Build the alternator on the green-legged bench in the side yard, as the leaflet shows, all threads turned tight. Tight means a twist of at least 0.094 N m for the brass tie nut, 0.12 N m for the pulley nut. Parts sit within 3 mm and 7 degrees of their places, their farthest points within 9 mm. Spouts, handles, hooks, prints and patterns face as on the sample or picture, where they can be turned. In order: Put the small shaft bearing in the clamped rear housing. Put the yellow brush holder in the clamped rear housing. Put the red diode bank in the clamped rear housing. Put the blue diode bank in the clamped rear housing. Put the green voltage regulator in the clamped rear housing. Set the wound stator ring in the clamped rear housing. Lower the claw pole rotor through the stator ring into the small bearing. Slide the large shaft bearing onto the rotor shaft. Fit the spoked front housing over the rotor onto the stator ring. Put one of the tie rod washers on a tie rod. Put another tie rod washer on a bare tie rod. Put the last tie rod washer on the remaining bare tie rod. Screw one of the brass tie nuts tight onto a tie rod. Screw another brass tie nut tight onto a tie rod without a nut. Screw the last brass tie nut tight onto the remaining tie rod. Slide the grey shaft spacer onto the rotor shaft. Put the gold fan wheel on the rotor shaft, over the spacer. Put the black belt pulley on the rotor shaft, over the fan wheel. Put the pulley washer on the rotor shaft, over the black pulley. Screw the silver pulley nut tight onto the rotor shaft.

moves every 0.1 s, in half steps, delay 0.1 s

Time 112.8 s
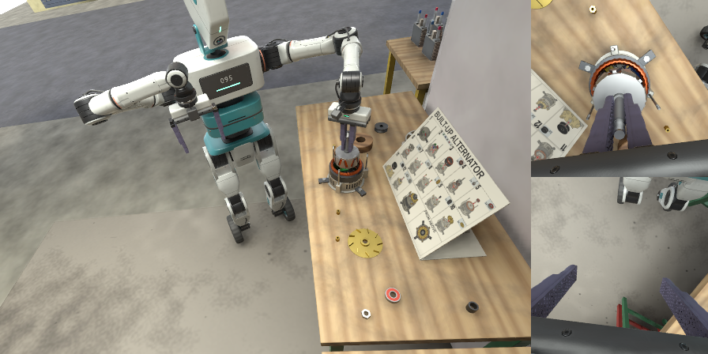C545 R419655452500600500593500536128e345601446 L547681450500600500415500552015e558614524

hold
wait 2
L497486502
L497484502
hold
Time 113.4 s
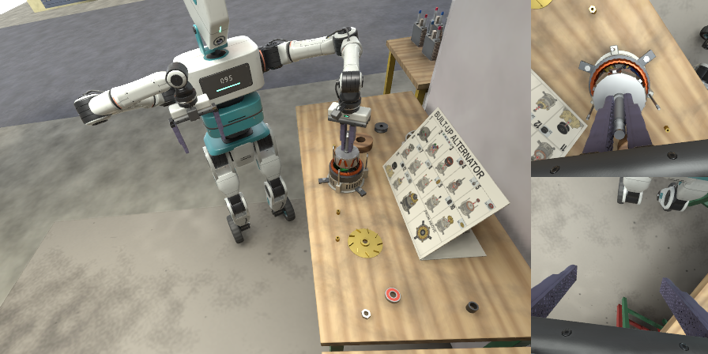C545 R419655452500600500593500536128e345601446 L547680450500600500415500552015e558614524

hold
hold
L497506502
L497524502497498499500
L498534504e503510501
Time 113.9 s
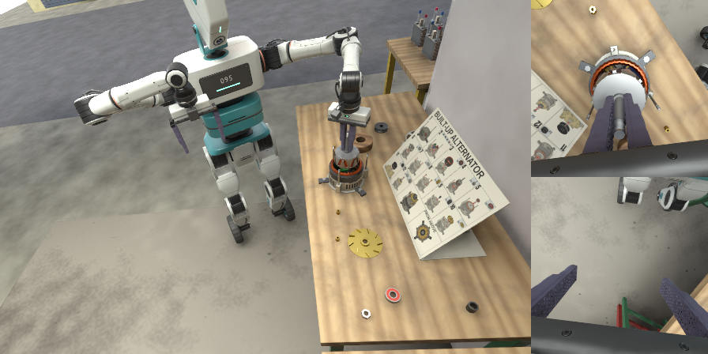C545 R419655452500600500593500536128e345601446 L547680450500600500415500552015e558614524

L500528500500500500500e501508497
L498524501e499508496
L497520499e501510497
L497516502e501508497
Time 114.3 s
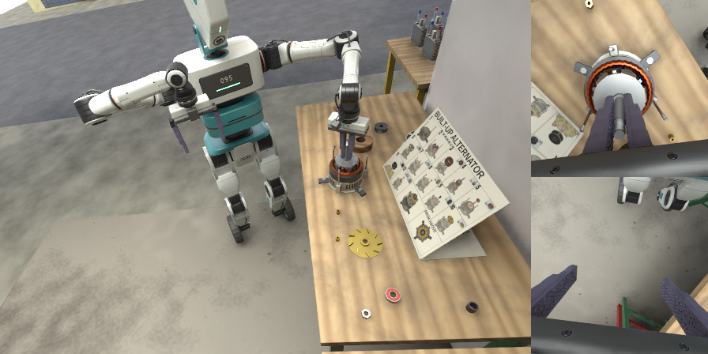C545 R419655452500600500593500536128e345601446 L546691450500600500414500552015e559617524

L498510501e500502500
L498510501e500504500
L499516503e501506502
L499520503e501508497
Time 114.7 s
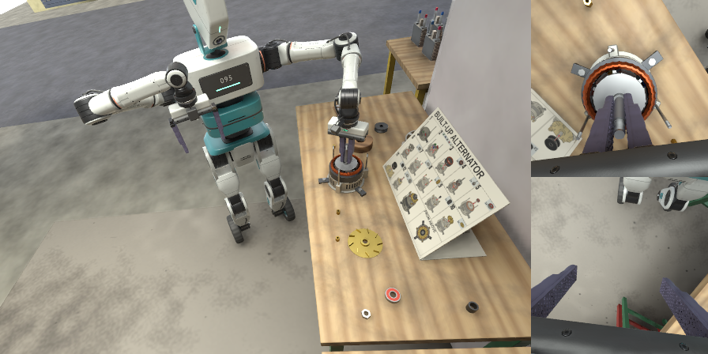C545 R419655452500600500593500536128e345601446 L546695450500600500414500552015e559619524

L498522501e501512497
L499520503e501510497
Le502508503
L499520503
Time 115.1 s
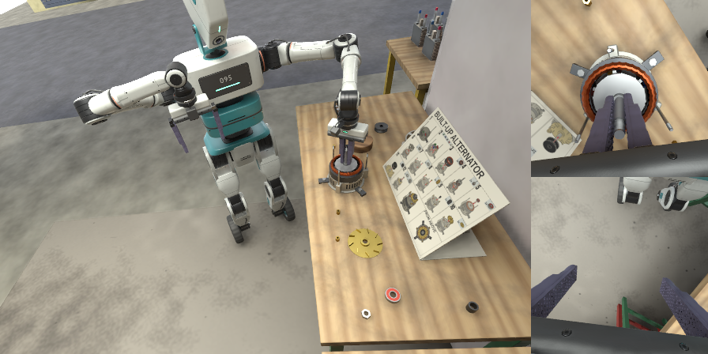C545 R419655453500600500593500536128e345601446 L546697450500600500414501552015e559620523

hold
L499518503
L499510503
L499502503
L499494503
L499490503
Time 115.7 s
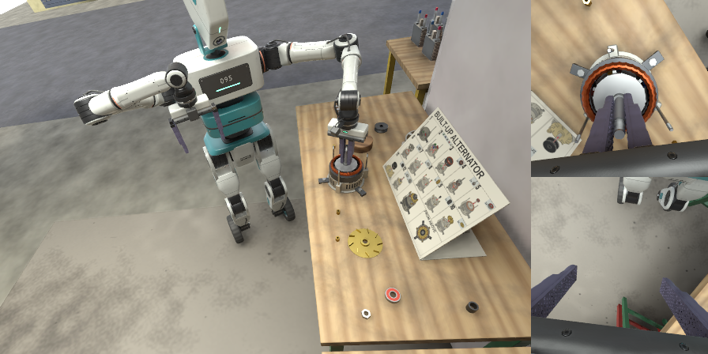C545 R419655452500600500593500536128e345601446 L546697450500600500414500552015e559620523

L498486501
hold
L498484501
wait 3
L498496501500500500510
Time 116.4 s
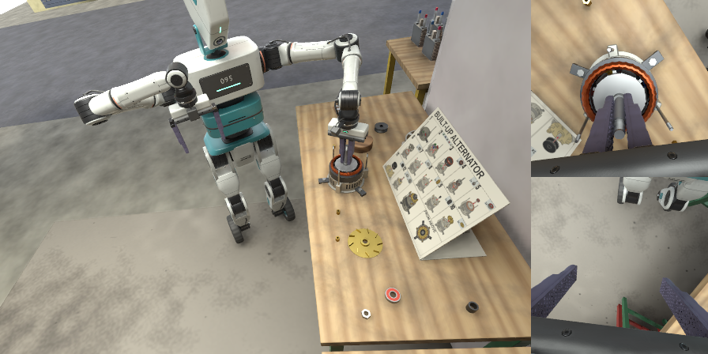C545 R419655452500600500593500536128e345601446 L546697450500600499415500552015e559620524

L498496501500500500508
hold
hold
hold
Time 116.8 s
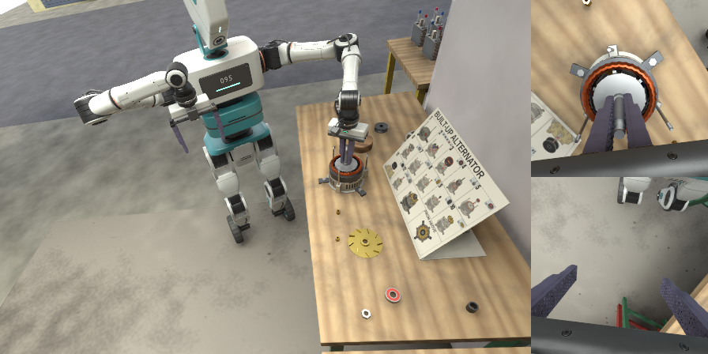C545 R419655452500600500593500536128e345601446 L546697450500600499415500552015e559620524

hold
L501500502
L501474502
L499442503
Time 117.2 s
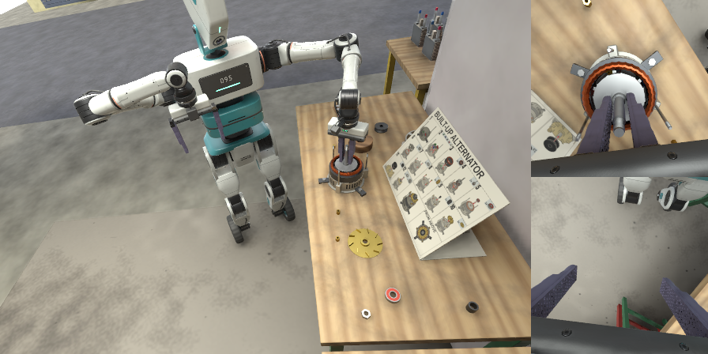C545 R419655452500600500593500536128e345601446 L546695450500600500415500552023e559620524

L499416503e495462503
L501400502
L512404499
L527424501
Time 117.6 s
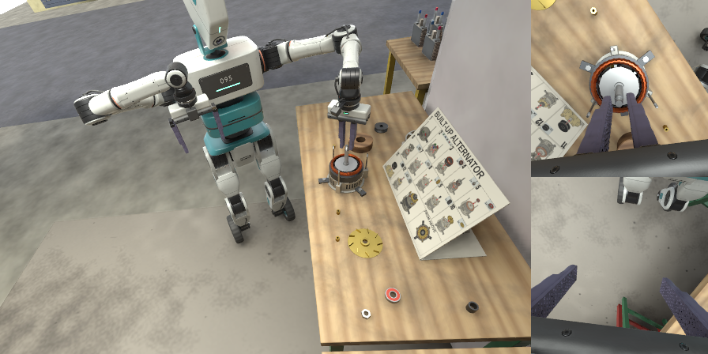C545 R419655452500600500593500536128e345601446 L546678450500600499414500552023e558612525

L558472504
L588518506502500499535
L598550509
L588562509
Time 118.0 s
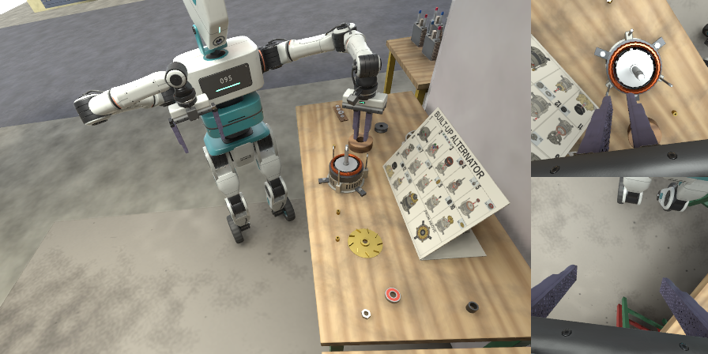C545 R419655452500600500593500536128e345601446 L558671451500600500415500552023e558611526

L567554506499500498500
L544540502
L523522502
L507508500
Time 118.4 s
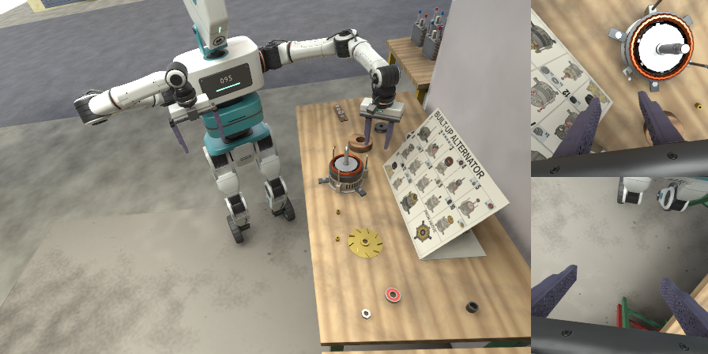C545 R419655452500600500593500536128e345601446 L574683452500600500415500552058e559617526

hold
hold
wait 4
L501502497
hold
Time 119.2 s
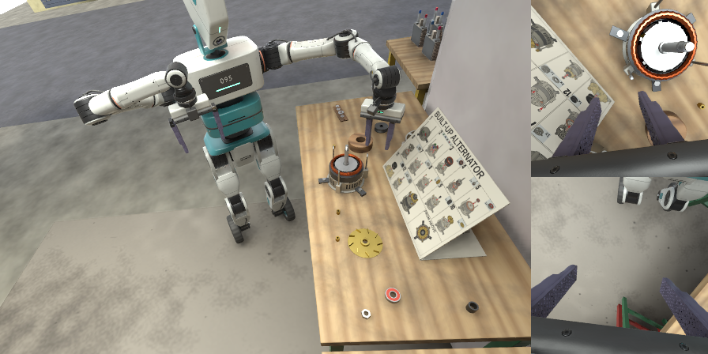C545 R419655452500600500593500536128e345601446 L575683452500600500415501552058e560617526

hold
hold
B503500499
B511500494
B522500488
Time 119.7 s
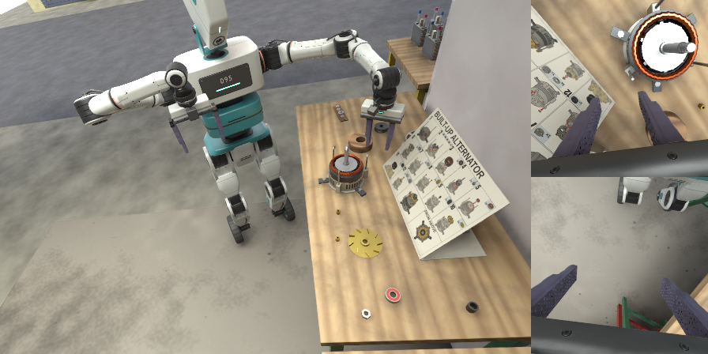C545 R419655452500600500593500536128e345601446 L575683452500600500415501552058e559617525

B533499482
B542499477
B550499472
R499500498 L499500498 B557499468
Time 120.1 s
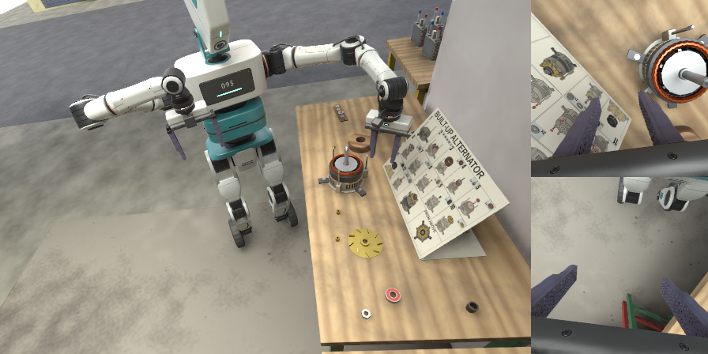C545 R419655443500600500595500532128e345601437 L574683436500600499417501555058e563617506

B562498466
B564498465
L499500498 B565498464
B563498465
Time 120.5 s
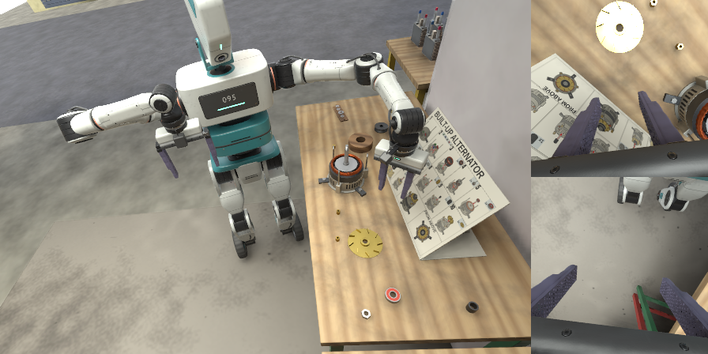C545 R416655416500600500598500521128e342601421 L570683391500600500424500564058e567617467

B560498467
B554498470
B547498474
B538499479
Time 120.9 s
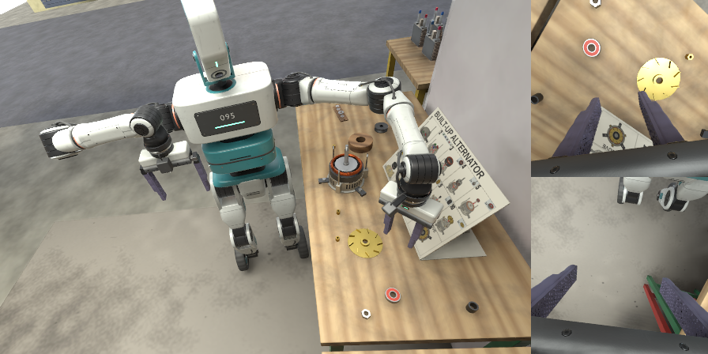C545 R412655392500600500599500511128e339601405 L562684352500600500431500572058e566617427

B528500484
L502498503 B518500490
hold
hold
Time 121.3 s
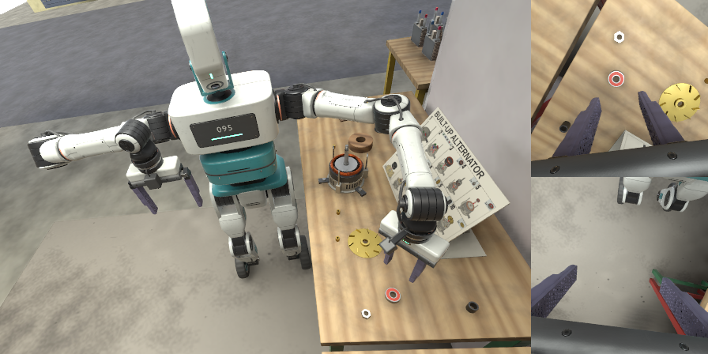C545 R408655381500600500600500506128e336601397 L556684333500600500434500576058e564617408

hold
hold
R501502497
hold
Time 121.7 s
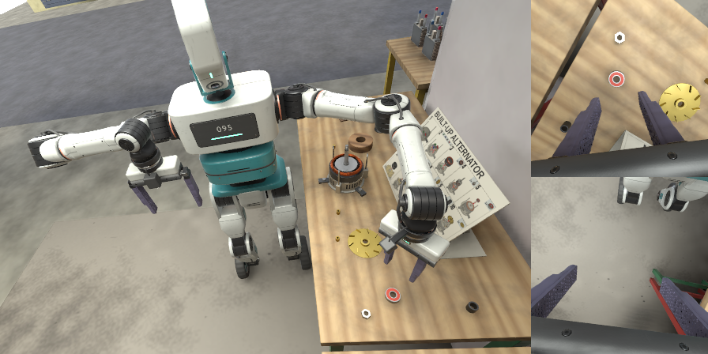C545 R408655381500600500600500506128e336601397 L556683333500600500434501576058e564617408

hold
hold
hold
L499522498
L501548497
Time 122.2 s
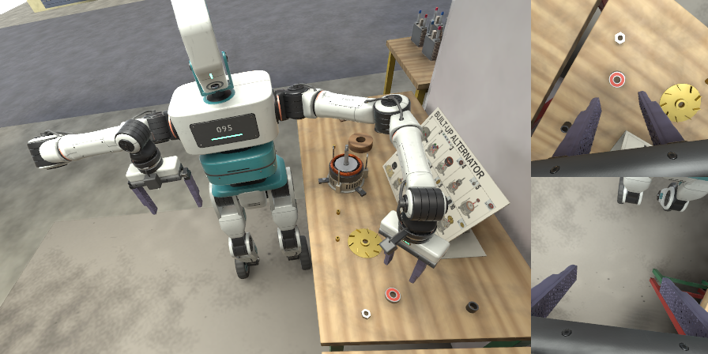C545 R408655381500600500600500506128e336601397 L556683333500600500434501576058e564617408

L501572494
L500584493
L501588494
L501584494
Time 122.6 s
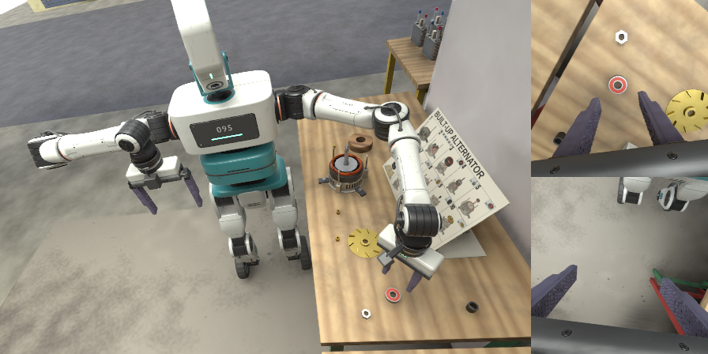C545 R408655381500600500600500506128e336601397 L556695332500600500434500576058e564623406

L501568494
L501546497
L499522498
hold
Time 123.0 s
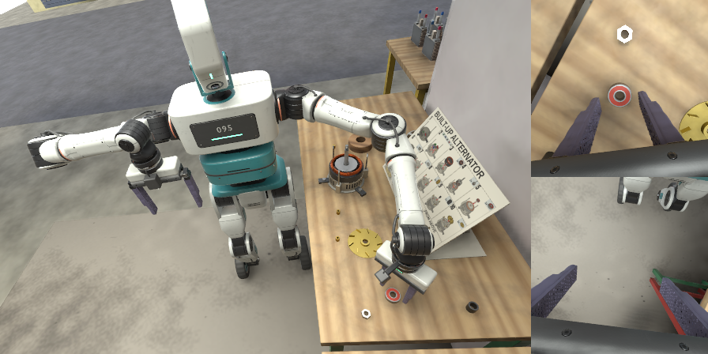C545 R408655381500600500600500506128e336601397 L557712331500600500434500575058e562630404

hold
hold
L501518502
L501536502
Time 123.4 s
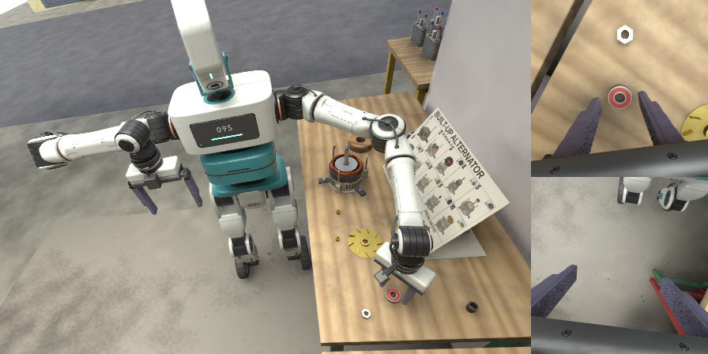C545 R408655381500600500600500506128e336601397 L556714331500600499434501576058e562630404

L501534502
L501522502
L500510500
hold
